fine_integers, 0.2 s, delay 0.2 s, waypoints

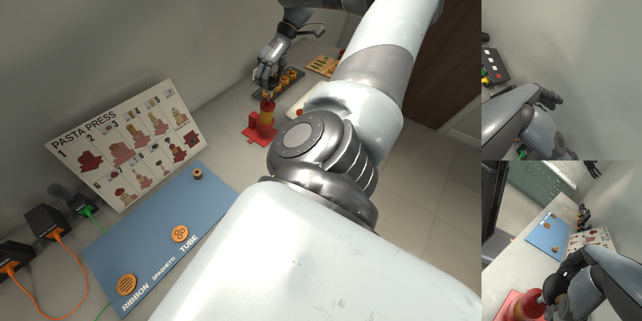R 348 -627 279, 2 0 -100, 28 96 0, 51, tips 17 9 124, 26 76 125, 6 76 125, -14 43 57. L 475 281 495, 50 -87 4, -82 -45 36, 96, tips 17 13 122, 29 -106 124, 6 -107 125, -18 -107 121. Base. Head -56 55. Camera 90 -60 683, 32 -47 -82, -83 -56 0
34842,-62715,27864,4401,30946,-39,5068,1734,878,12361,2622,7634,12476,560,7557,12501,-1353,4259,5663,47505,28074,49501,16022,-5699,13384,9600,1685,1263,12196,2906,-10595,12350,560,-10687,12460,-1799,-10704,12098,0,0,0,-9785,9640

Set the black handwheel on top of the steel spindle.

34871,-62729,26936,4400,30997,56,3694,1762,2297,12260,2528,6897,12376,560,6836,12245,-1340,4221,5661,47476,28099,49510,16019,-5700,13386,9600,1683,1261,12196,2906,-10594,12350,560,-10686,12460,-1799,-10704,12098,-4,-1,-8,-9759,9629
